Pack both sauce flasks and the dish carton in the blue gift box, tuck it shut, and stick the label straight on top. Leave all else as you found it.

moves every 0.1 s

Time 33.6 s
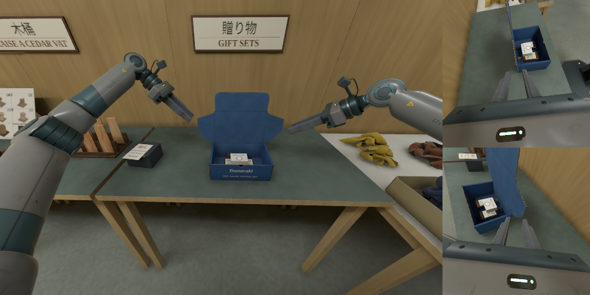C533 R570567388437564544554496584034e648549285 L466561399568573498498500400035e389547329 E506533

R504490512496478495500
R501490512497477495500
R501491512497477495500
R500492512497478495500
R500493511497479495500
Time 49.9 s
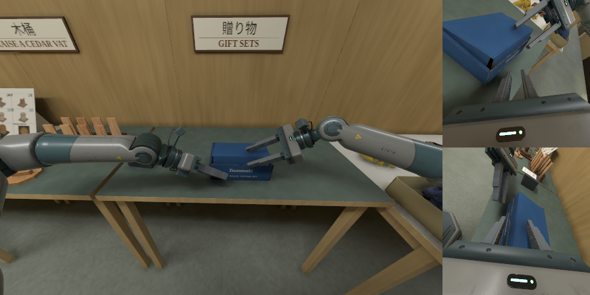C533 R524584361418555518502471596058e643557293 L498594347581556518552446434027e363549309 E506533

R499506497478500500500e487500516 L439488497485489487500
R500507498480500500500e488500515 L438488498485489487500
R500507499483500501500 L438488499486489488500
R500508500488500500500 L438491501486490488500
R500509500 L439492503486490487500
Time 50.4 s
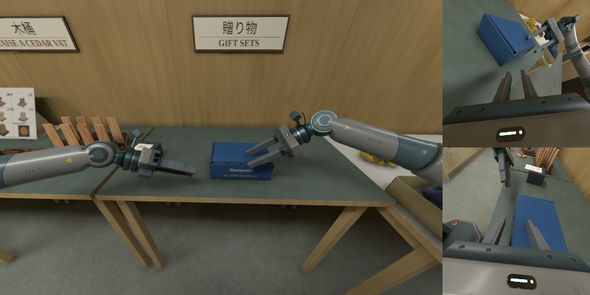C533 R524587361418557503502498600058e639557299 L472589346587544522549424457027e344556282 E506533

R500508499 L439494506485490487500
L439495508485490487500
R505496500 L440496510485490487500
R513483501 L441498512486489487500
R524471503 L441501515486489487500
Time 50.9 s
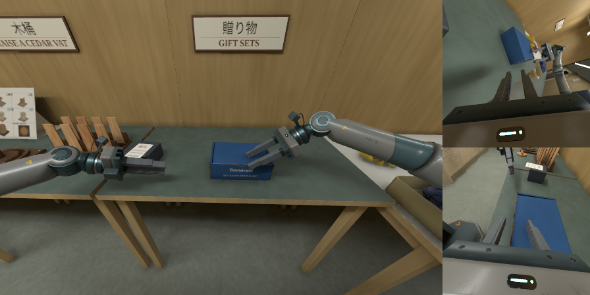C533 R525587361418558501502500600058e638557299 L445588350591531527537409482027e336559261 E506533

R535465506 L441502517486490487500
R542464509500500499500 L441504518485490486500
R546466510 L441505520485490486500
R542469510e505484493 L442505520485490487500
R534474507e503488496 L443505520486490487500
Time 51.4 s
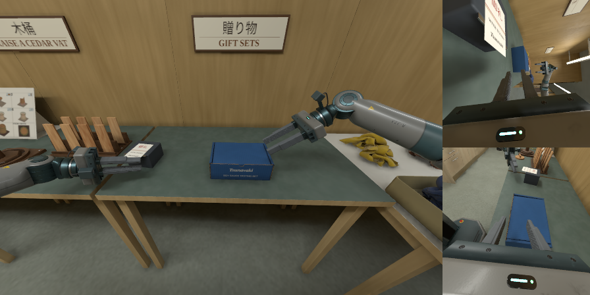C533 R542573365419558501502500600058e642552294 L419590358591519536518402507027e335558254 E506533

R523482505e501491498 L449504517488491489500
R513490502 L458504514490492491500
L471502510493495494500
L485501505
hold
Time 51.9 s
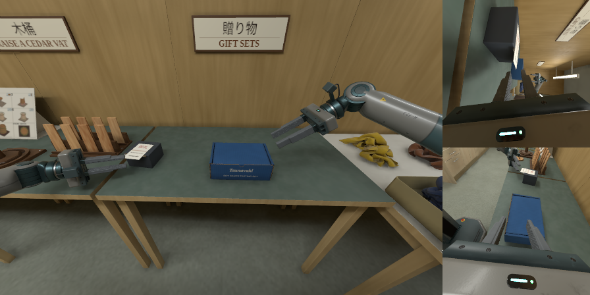C533 R548569367419558501502500600058e643549293 L402592364590513542504402522027e335559254 E506533

hold
L501499499500499500500
hold
hold
hold
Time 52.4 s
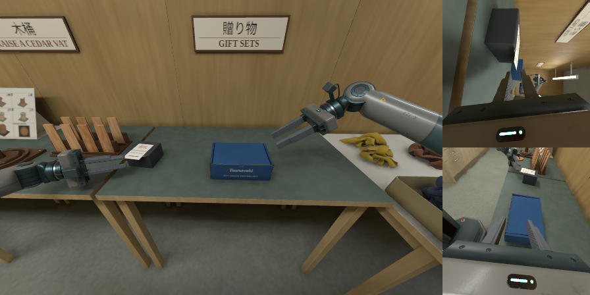C533 R548569367419559501502500600058e643549294 L402592364589513543503403522027e335559253 E506533

hold
hold
R502499499
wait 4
L502498507
L503498514
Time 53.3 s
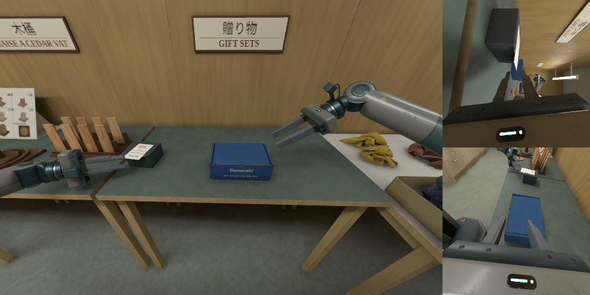C533 R548569367419559501502500600058e643549294 L402592365589513543503403522027e335559254 E506533

L505498520
L505499519
L504499513
L502498506500500500500
hold
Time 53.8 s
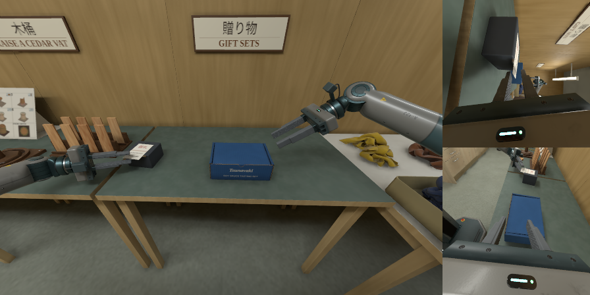C533 R548569367419559501502500600058e643549293 L404592371590513543503403522027e336561260 E506533

hold
hold
L501499499500500500473
hold
hold
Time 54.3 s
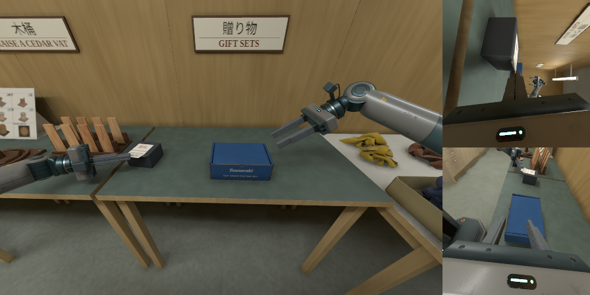C533 R548569367419559501502500600058e643549293 L403591372590513543503403522000e336561261 E506533

R500500499
L500497498
L500491499
L500480499
L501469500
L506464500
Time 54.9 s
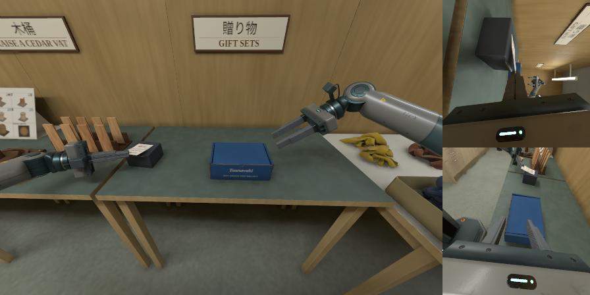C533 R548569367419559501502500600058e643549293 L403586372590513543503403522000e336560259 E506533

L517464501
L532472500500499500500
L548483499501498500500
L560492497
L566496496500498500500e503499515
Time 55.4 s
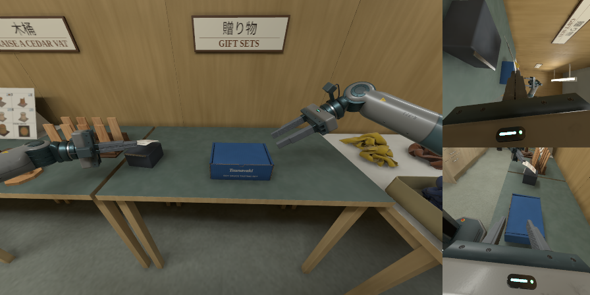C533 R548569367419559501502500600058e643549294 L418576372589513544503403522000e336559260 E506533

R501499499 L567497496500498500500e504500519
L567498495500497500500e507500524
L567498495e509502529
L567498496500498500500
L567498496500498500500
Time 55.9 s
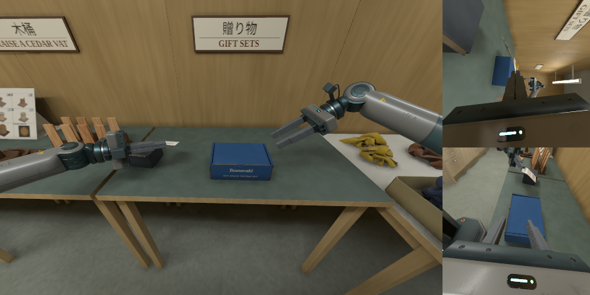C533 R548569367419559501502500600058e643549293 L446576371587513547502403523000e339559270 E506533

L567498496500498500500
L567497495500497500500
L566497495
L566497495501498500500
L566498496501498500500
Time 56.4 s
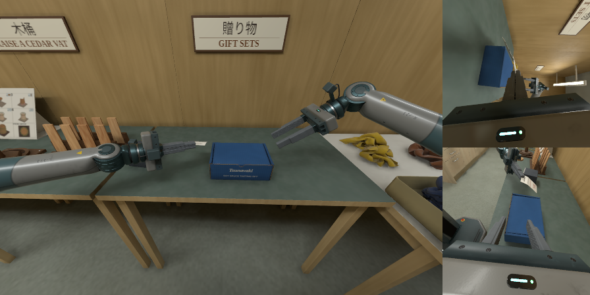C533 R548569367419559501502500600058e643549293 L472575371586513550501403523000e348554290 E506533

L566499496500497500500
L567499496
L566499496500497500500
L565499496
L558499496500498500500
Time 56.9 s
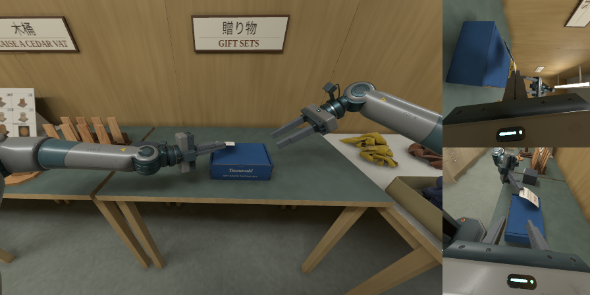C533 R548569367419558501502500600058e642549293 L504575370584512553500403522000e367547313 E506533

L547498496
L532498497500499500500
hold
hold
L500499499
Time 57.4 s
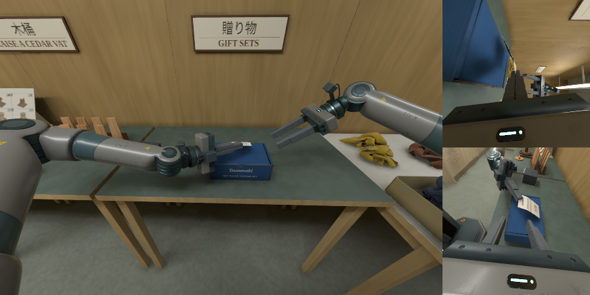C533 R548569366419558501502500600058e642549293 L517575369583513554500403523000e379545323 E506533

hold
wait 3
L499499499
L498499499
hold
hold
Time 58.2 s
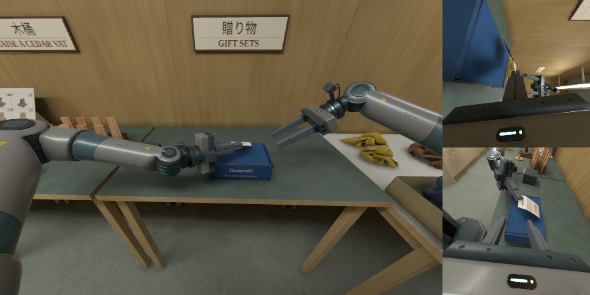C533 R548569366419558501502500600058e642549293 L517575369583513554500403523000e379545323 E506533

hold
R488504507500500499460 L498508499500499500500
R476509516500500499460 L498516498500498500500
R463514525500500500460 L497521496500498500500
R456517530500500500475 L498520495
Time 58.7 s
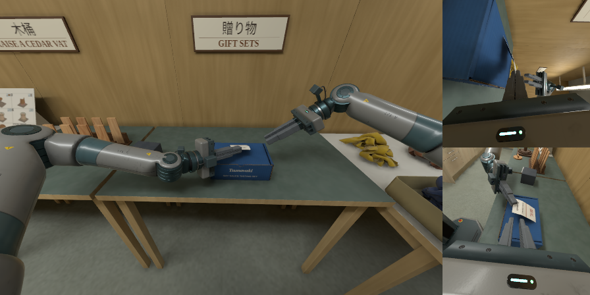C533 R539572372419559501502500600002e638550299 L516580368582513555500403523000e379549323 E506533

R454518531 L499518494
R453517531 L500516494
R455517530 Le503506502
R458517528 L500505497
R468518522
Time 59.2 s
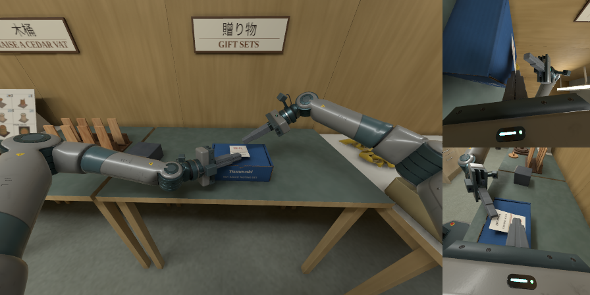C533 R520582385419559500501501600000e622554313 L516587367582513556500403523000e379556324 E506533

R479519514
R490519507
R496517502
R500514500
R500511498
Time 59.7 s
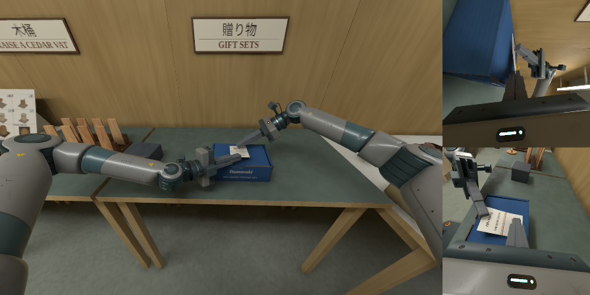C533 R516589388419559501502500600000e617558316 L516587367582513555500403523000e379556324 E506533

R500506499
L500499499500500500512
R501503499
hold
hold
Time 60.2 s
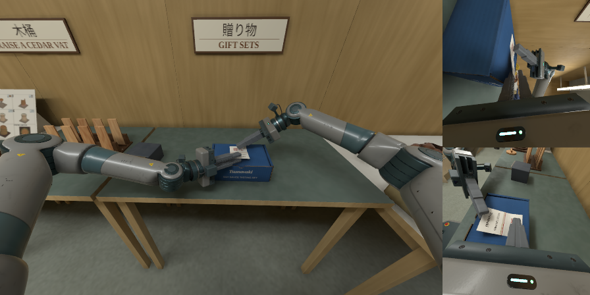C533 R516590388419558501502500600000e617559316 L516587367582513555500403523012e379556324 E506533

R500503499 L500499497
L499498488
R500503498 L497496478500500500508
R500503492 L488490475
R499503485 L477484479
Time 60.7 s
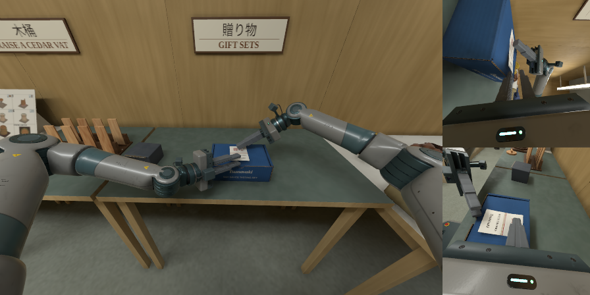C533 R516590387419558501502500600000e617560316 L514586361582513556500403523020e378555323 E506533

R499504480 L464478488
R499504478 L455473494
R500504478 L450470498
R500504478 L449469501500500500540
R500504478 L451469504500500500540
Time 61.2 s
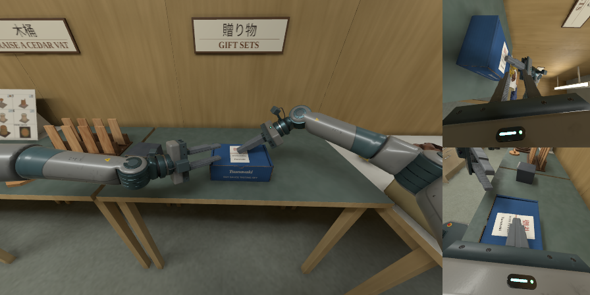C533 R516590379419558502502500600000e623560312 L495574359582513556500403523050e360548307 E506533

R500504478e511498492 L455469506500500500540
R500504478 L463473507500500500529
R500504479 L473478506
R500504479 L485486504
R500501481 L493493502
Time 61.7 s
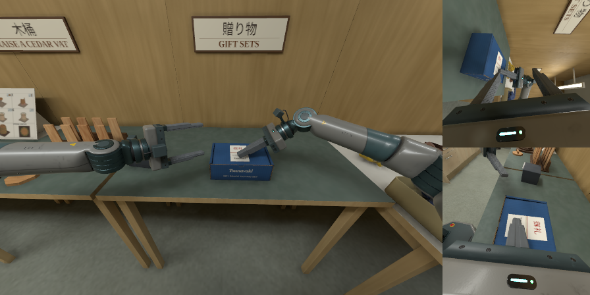C533 R516589371419558502502500600000e629558308 L481564361582513556500403523090e349542291 E506533

R501490487
R504477494500500499540 L500499500
R515466501500500500540
R530465505500500500540
R545468508500499500540
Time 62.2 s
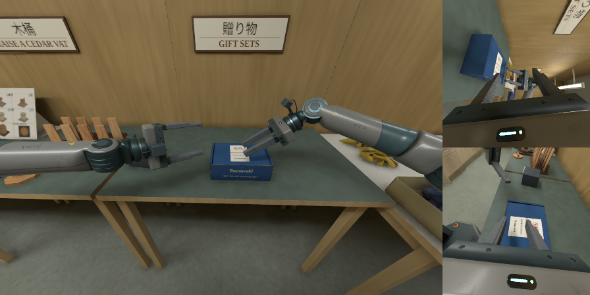C533 R522579370419559502502500600067e631554305 L481563362582513556500403523090e349541290 E506533

R554469510500499500538e511488489
R557471510e512488488 Le503497502
R556472510500500500500
R547477508
R537482506
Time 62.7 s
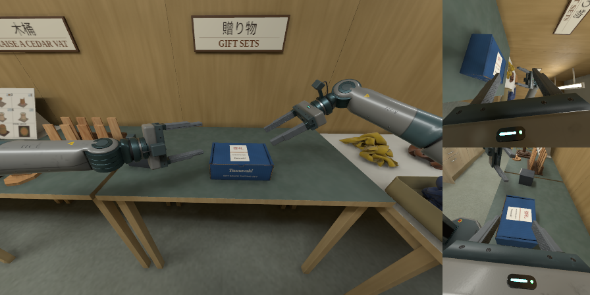C533 R545568375419559501502500600090e636549300 L481563362582513556500403523090e349540290 E506533

R521490503
R510494501
hold
hold
hold
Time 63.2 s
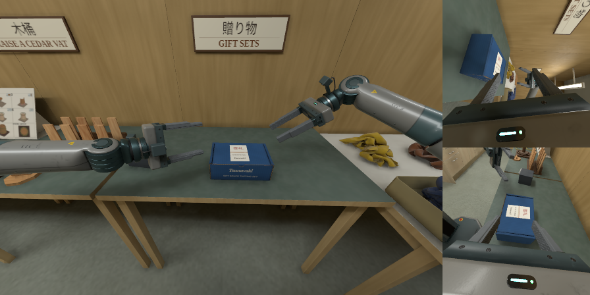C533 R549566375419559501502500600090e637548299 L481563362582513556500403523090e349540290 E506533

hold
hold
hold
hold
hold
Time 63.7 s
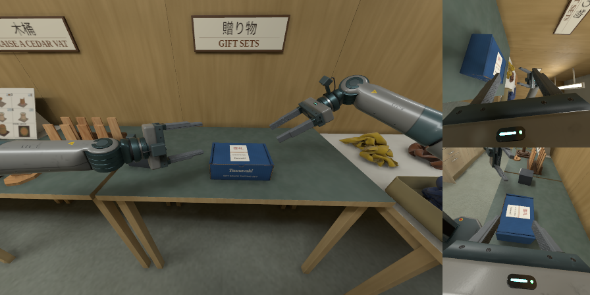C533 R549566375419559501502500600090e637548299 L481563362582513556500403523090e349540290 E506533

done
